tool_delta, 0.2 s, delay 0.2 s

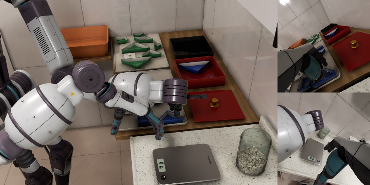R -49 660 716, 0 100 0, 99 0 -10, 119, tips 21 -14 152, 30 130 154, 6 130 155. L 105 799 986, 2 99 16, 7 16 -98, 16, tips 21 -40 154, 34 -76 155, 9 -76 155. Base. Camera 864, -4 58 81, 100 6 0

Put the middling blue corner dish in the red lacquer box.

R501500500t500500500i500500500 L484520503501496495501t500501500i500500500 B500500500
